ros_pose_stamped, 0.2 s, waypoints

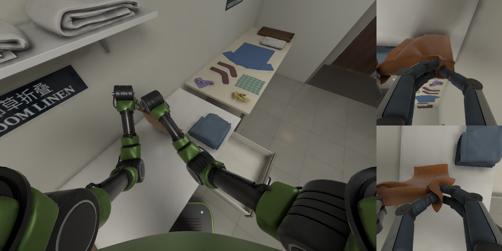R 620 183 1194, 34 -15 -93, -44 -90 -2, 1, tips 0 -8 142, 12 10 145, -12 8 144. L 680 311 1196, 34 -16 -93, 59 80 8, 0, tips 0 7 141, 12 -8 144, -12 -9 145. Base. Head 0 55. Camera 108 2 1802, 57 0 -82, 0 -100 0
right_pose: {position: {x: 0.6204, y: 0.1833, z: 1.1943}, orientation: {x: 0.956, y: -0.225, z: 0.184, w: 0.033}}
right_gripper: {position: 0.0006}
right_thumb: {thumb_x: 0.0000, thumb_y: -0.0084, thumb_z: 0.1418}
right_index: {index_x: 0.0115, index_y: 0.0101, index_z: 0.1445}
right_middle: {middle_x: -0.0115, middle_y: 0.0084, middle_z: 0.1439}
left_pose: {position: {x: 0.6803, y: 0.3106, z: 1.1957}, orientation: {x: 0.312, y: 0.931, z: -0.021, w: 0.187}}
left_gripper: {position: 0.0000}
left_thumb: {thumb_x: 0.0000, thumb_y: 0.0071, thumb_z: 0.1412}
left_index: {index_x: 0.0115, index_y: -0.0082, index_z: 0.1437}
left_middle: {middle_x: -0.0115, middle_y: -0.0087, middle_z: 0.1445}
base: {forward: 0.0000, left: 0.0000, turn_left: 0.000}
head: {pan: 0.001, tilt: 0.958}

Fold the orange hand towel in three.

right_pose: {position: {x: 0.6110, y: 0.1714, z: 1.2331}, orientation: {x: 0.950, y: -0.174, z: 0.255, w: 0.043}}
right_gripper: {position: 0.0000}
right_thumb: {thumb_x: 0.0000, thumb_y: 0.0129, thumb_z: 0.1292}
right_index: {index_x: 0.0115, index_y: -0.0088, index_z: 0.1354}
right_middle: {middle_x: -0.0115, middle_y: -0.0079, middle_z: 0.1361}
left_pose: {position: {x: 0.6609, y: 0.3027, z: 1.2342}, orientation: {x: 0.258, y: 0.931, z: -0.019, w: 0.258}}
left_thumb: {thumb_x: 0.0000, thumb_y: -0.0134, thumb_z: 0.1292}
left_index: {index_x: 0.0115, index_y: 0.0087, index_z: 0.1360}
left_middle: {middle_x: -0.0115, middle_y: 0.0089, middle_z: 0.1356}
base: {forward: 0.0004, left: 0.0005, turn_left: 0.000}
head: {pan: -0.002, tilt: 0.958}
